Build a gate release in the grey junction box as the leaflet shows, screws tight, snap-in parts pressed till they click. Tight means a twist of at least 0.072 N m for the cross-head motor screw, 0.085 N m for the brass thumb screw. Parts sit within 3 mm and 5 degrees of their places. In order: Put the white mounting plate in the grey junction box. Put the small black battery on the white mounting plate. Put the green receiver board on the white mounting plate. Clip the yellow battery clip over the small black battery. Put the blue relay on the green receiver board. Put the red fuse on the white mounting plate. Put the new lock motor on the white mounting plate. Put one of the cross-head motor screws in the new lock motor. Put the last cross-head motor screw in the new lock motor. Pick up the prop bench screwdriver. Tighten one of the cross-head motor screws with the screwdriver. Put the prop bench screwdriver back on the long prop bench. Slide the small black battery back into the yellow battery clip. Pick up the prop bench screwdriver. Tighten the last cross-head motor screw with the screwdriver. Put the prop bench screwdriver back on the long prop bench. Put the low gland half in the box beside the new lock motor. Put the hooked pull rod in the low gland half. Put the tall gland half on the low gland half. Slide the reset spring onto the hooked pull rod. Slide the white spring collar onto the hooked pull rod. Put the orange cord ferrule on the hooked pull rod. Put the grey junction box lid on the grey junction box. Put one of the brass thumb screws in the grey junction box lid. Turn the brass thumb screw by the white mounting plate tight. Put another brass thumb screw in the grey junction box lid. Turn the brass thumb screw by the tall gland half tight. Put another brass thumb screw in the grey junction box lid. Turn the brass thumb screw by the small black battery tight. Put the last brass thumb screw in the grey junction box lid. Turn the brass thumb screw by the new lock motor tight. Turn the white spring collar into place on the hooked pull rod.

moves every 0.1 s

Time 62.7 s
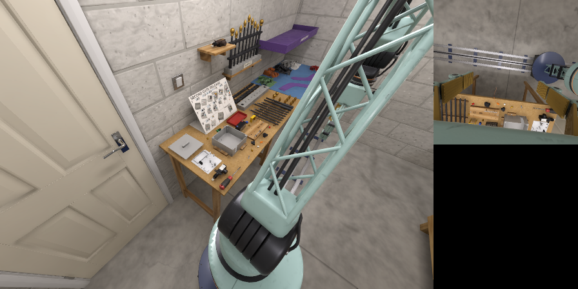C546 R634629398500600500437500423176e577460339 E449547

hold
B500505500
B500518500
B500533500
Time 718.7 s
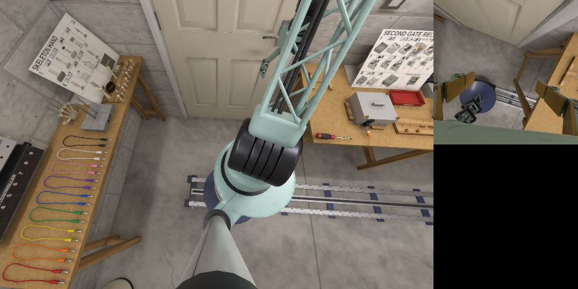C568 R581669422502600500599498515170e566474383 E455569

R446505509500501502500
R446505508
R446506508500501502500
R449508508
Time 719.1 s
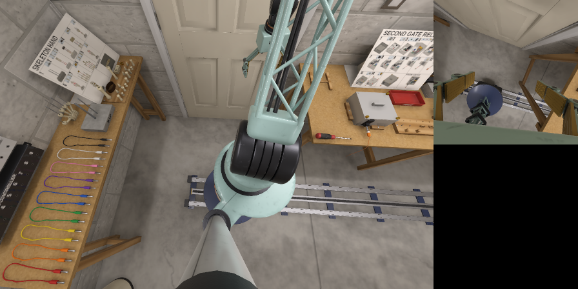C568 R560671425502600500599498513170e550474389 E455569

R454509507500501503500
R465509505500501503500
R477507504
R489505503
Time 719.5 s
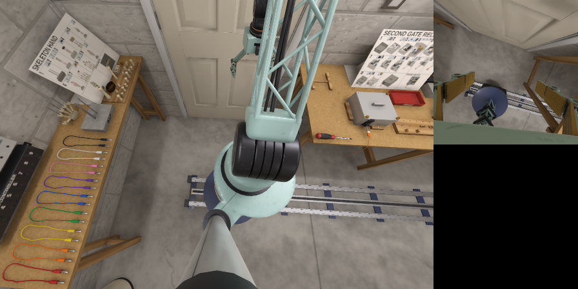C568 R544675427501600499599499512170e539477393 E455569

hold
hold
hold
hold
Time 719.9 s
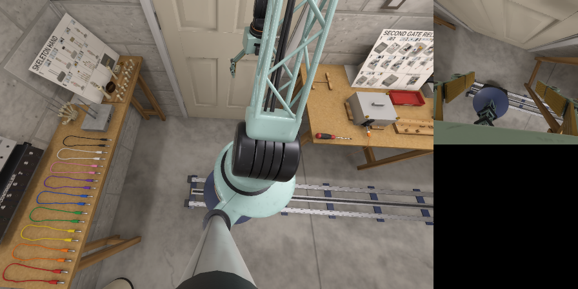C568 R544675427500600500599500512170e540477394 E455569

hold
B497498500
B490492500
B480482500
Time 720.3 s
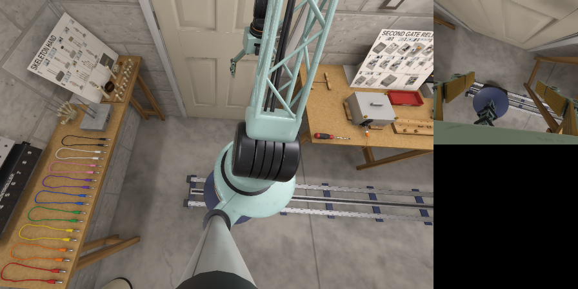C568 R544675427500600500599500512170e539477394 E455569

R501500500 B470474500
B463467500
B458462500
B454460500
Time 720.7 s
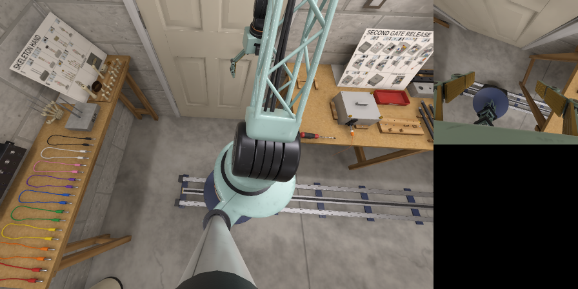C568 R544675427500600499599500512170e536477394 E455569

B454460500
B457462500
B462467500
B469473500
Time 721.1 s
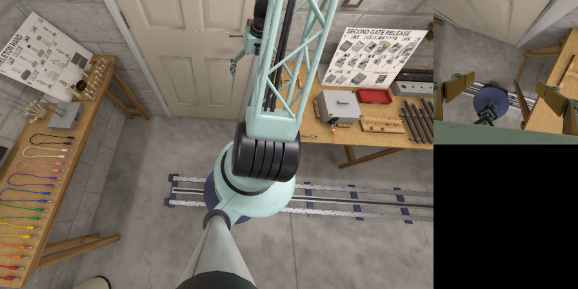C568 R544675427499600500599501512170e537477394 E455569

R499500500 B478480500
B488489500
hold
hold
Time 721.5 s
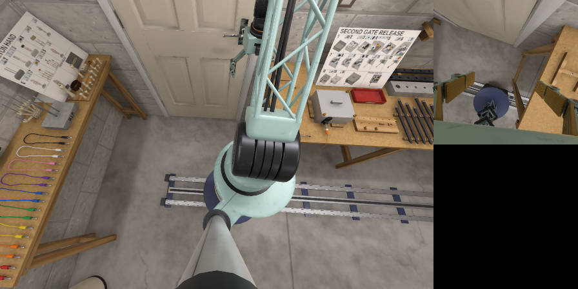C568 R544675427499600500599501512170e540477394 E455569

hold
hold
hold
R508498497500501501500
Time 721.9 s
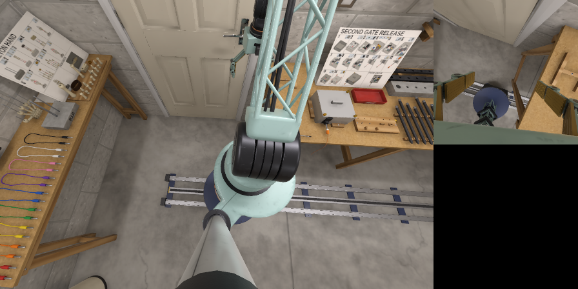C568 R544675427500600500599500512170e540477394 E455569

R518495494
R532493489500501502500
R541494485500502502500
R548495483
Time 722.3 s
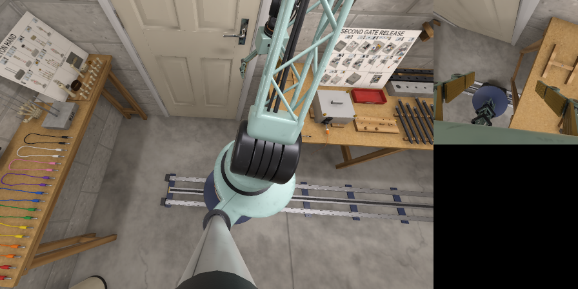C568 R559672422497600500599503510170e551475389 E455569

R549496482499502501500
R550497482499502501500
R551498482
R551498482499501499500
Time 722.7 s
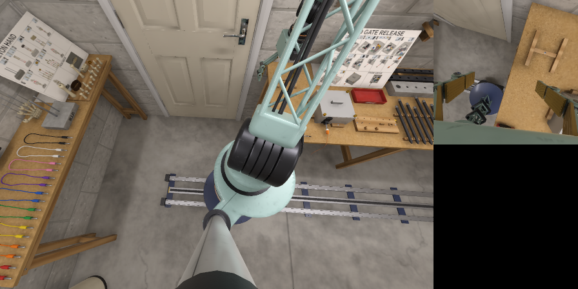C568 R581671414494600500599506508170e569474382 E455569

R551499481499502499500
R551500481
R551500482499501499500
R551500482499501499500
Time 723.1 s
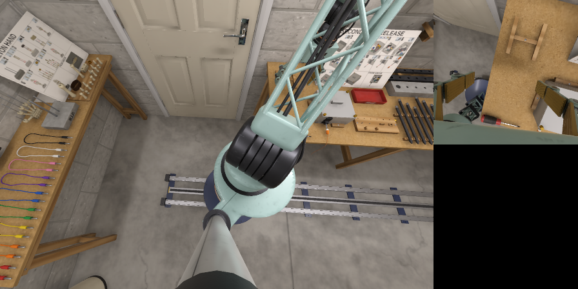C568 R603670406492600500600508506170e586475374 E455569

R551501481499501499500
R551501482499501499500
R551502482499501499500
R551502482499501499500
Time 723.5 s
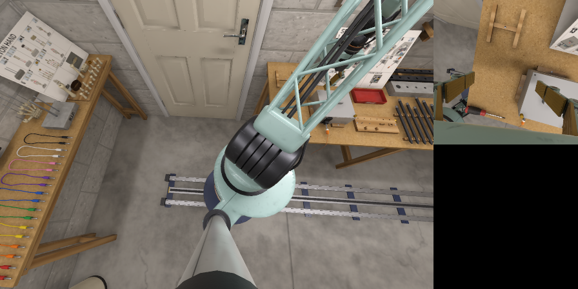C568 R625671398490600501599510504170e601477366 E455569

R550502482499501499500
R550503482499501499500
R551503482499501499500
R552504482499502499500
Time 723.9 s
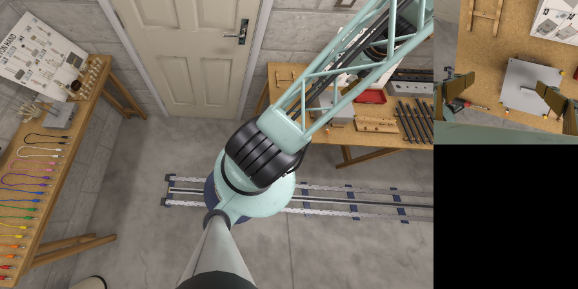C568 R645672391489599501599511503170e614481358 E455569

R551504482
R551504482499501499500
R551504483
R551505483499501499500
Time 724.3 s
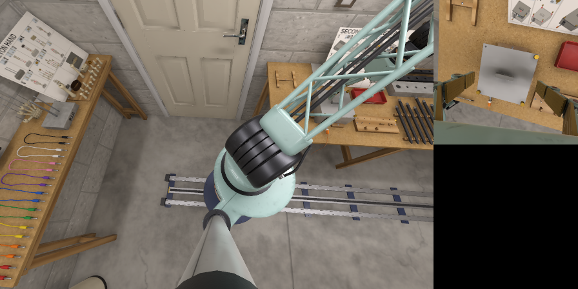C568 R670673383487599501599513501170e627487350 E455569

R550506483
R551507482499501499500
R550507482
R551508483500502499500
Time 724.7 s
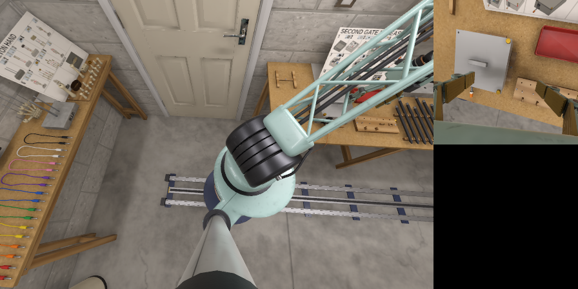C568 R692676375485599500599515500170e640496343 E455569

R550509483
R550510482500501499500
R549512483499501499500
R549514483499502499500
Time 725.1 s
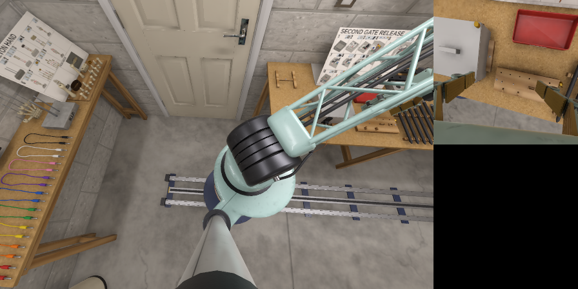C568 R713680367483599500599517498170e652508337 E455569

R548516484500502499500
R545519484500502499500
R539521487500502499500
R528519491500501499500
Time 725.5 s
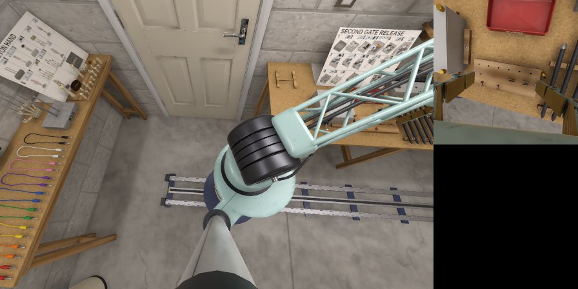C568 R732688360481598501598519495170e663524331 E455569

R517514495500501499500
R508508498
R502504500
hold
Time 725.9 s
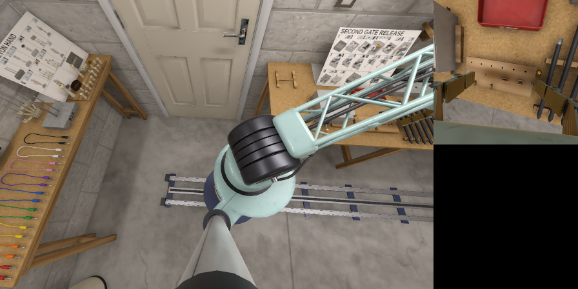C568 R735691360481598501598519494170e667530330 E455569

hold
hold
hold
hold
R499499501
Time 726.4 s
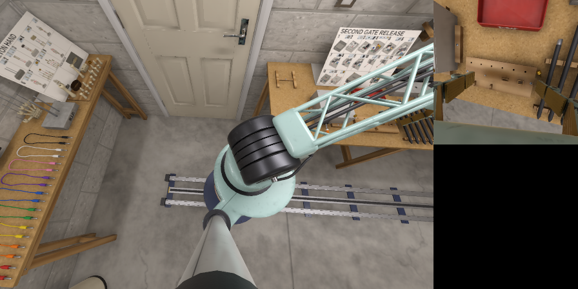C568 R735691360482598501598518494170e666529331 E455569

hold
R500500500
hold
hold
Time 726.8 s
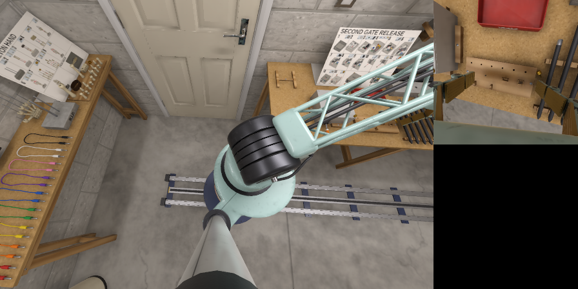C568 R735691360482598501598518494170e666529331 E455569

R500506500
R500512500
R500514500
R500511500
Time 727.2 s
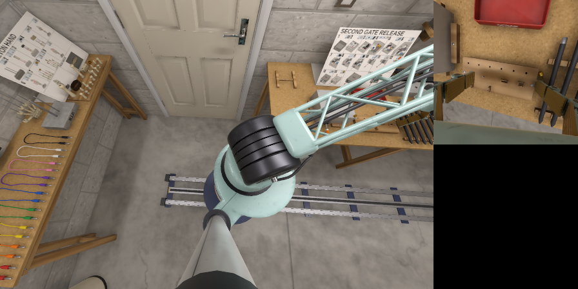C568 R735696360482598501598518494170e667532331 E455569

R501509500
R500509500
hold
hold
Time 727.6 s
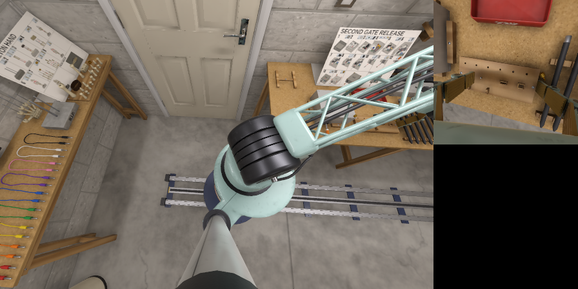C568 R734699360482598501598518494170e668534331 E455569

hold
R501501504
R501501508
R500500510
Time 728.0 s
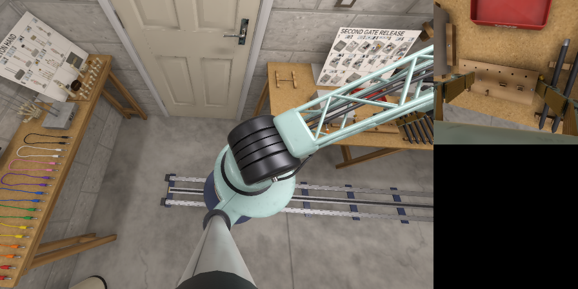C568 R735699362482598501598518494170e668535332 E455569

R500500509
R501500510
R501500510
R500499510
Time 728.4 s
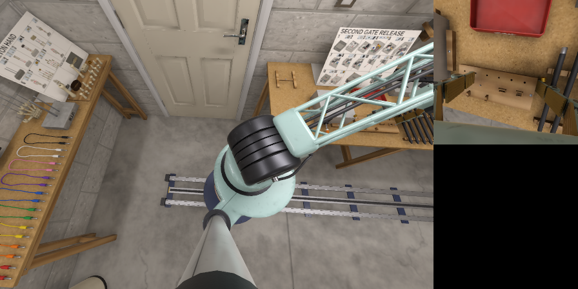C568 R735699366482598501598518494170e668536335 E455569

R500500510500499499500
R501500510500497499500
R501500508500496500500
R500500504501497500500
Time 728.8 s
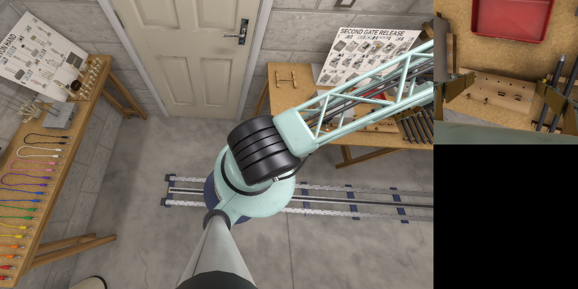C568 R735699369483598500598517497170e667537338 E455569

R500500504
hold
hold
hold
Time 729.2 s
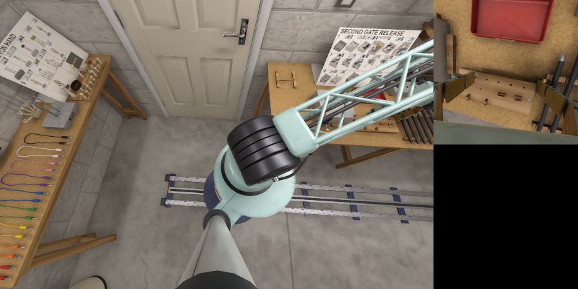C568 R735699369483599500598517496170e667537338 E455569

R500500499
R500499495
R500497493
R500494492
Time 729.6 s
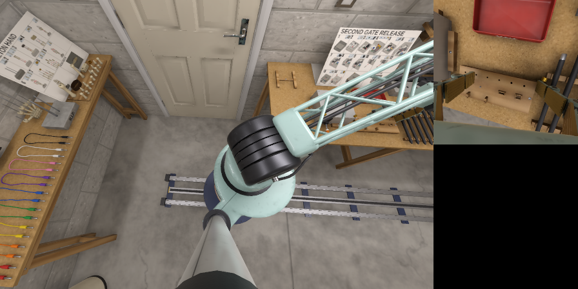C568 R735698367483599501599517498170e667536336 E455569

R500489492
R500486493
R499486494
R499489495
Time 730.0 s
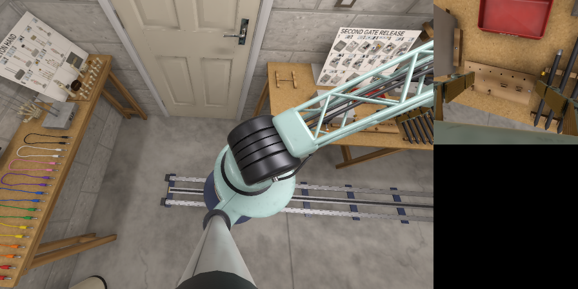C568 R735692364483599501599517499170e666531334 E455569

R500493498
hold
R500501500
hold
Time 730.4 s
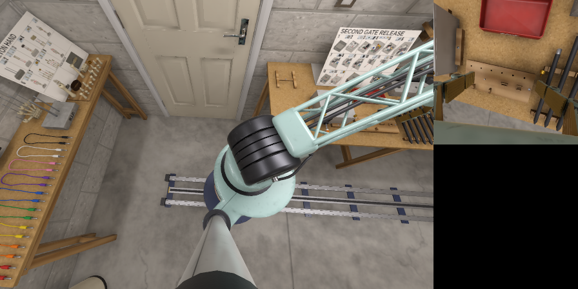C568 R735691364483599501599517499170e666530333 E455569

hold
hold
R500496500498494500500
R501492500496487499500
R502487501493480498500
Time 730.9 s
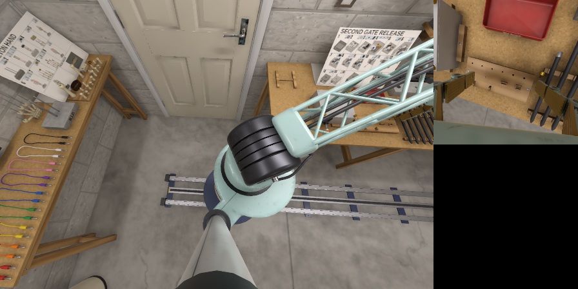C568 R735689364484599497598517508170e665529335 E455569

R502484499491475498500
R502483499490473499500
R504484499490472500500
R505485499489471500500
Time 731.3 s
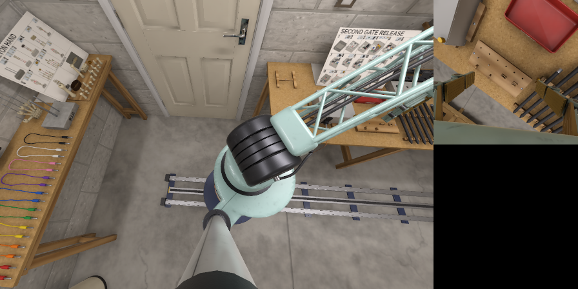C568 R736683363490597480588518544170e660527343 E455569

R505486499489471500500
R504487498489471501500
R505488498489471502500
R505489498489472502500
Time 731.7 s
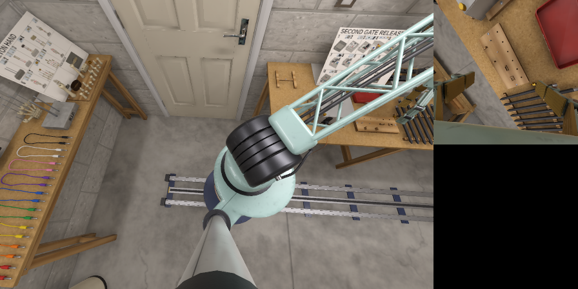C568 R738678362499594466565527571170e656525350 E455569

R505490498489472503500
R506492498489472503500
R507493498488472503460
R506492498488472504460
